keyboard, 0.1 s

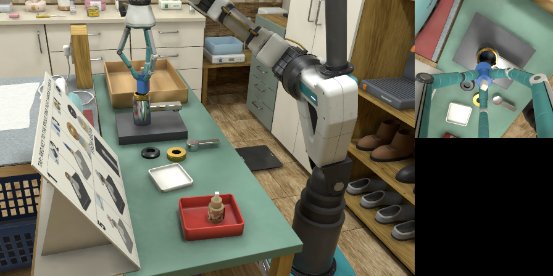R -171 391 1065, 0 100 0, 96 0 28, 18, tips 0 -15 198, 14 7 199, -14 7 199. Base. Camera 585, 2 48 88, 100 -5 0

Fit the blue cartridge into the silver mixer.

> a1 f2 w3 x14
